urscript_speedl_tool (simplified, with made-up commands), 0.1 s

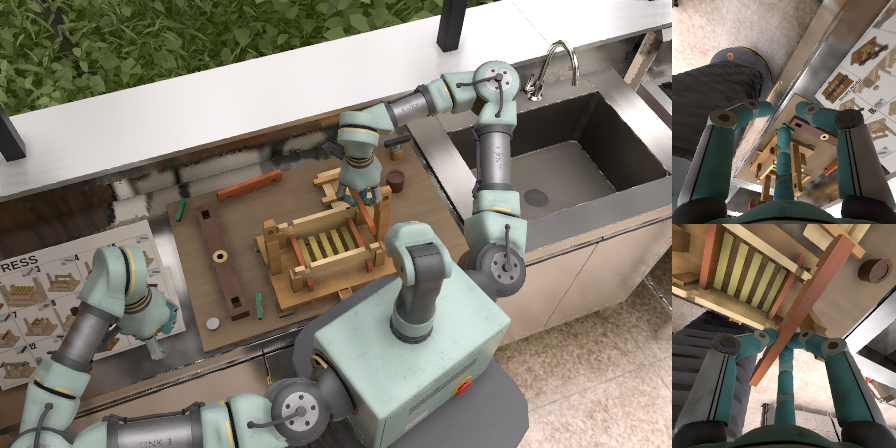R 61 1113 844, 6 100 3, 94 -7 34, 8, tips 0 -17 146, 8 7 143, -6 7 144. L -330 1046 472, 0 100 -1, -99 0 15, 31, tips 0 24 147, 20 -12 147, -20 -12 147. Base. Camera 1352, 0 82 57, 100 0 0

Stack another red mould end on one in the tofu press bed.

right: speedl(in_tool([-0.008, -0.014, 0.136, 0.00, 0.00, 0.00]), a=5)
right: rq_move(255)
right: set_thumb([0.000, 0.000, 0.000])
right: set_index([0.000, 0.000, 0.000])
right: set_middle([0.000, 0.000, 0.000])
left: speedl(in_tool([0.000, 0.000, 0.000, 0.00, 0.00, 0.00]), a=5)
left: rq_move(199)
left: set_thumb([0.000, 0.000, 0.000])
left: set_index([0.000, 0.000, 0.000])
left: set_middle([0.000, 0.000, 0.000])
set_base([0.000, 0.000, 0.00])
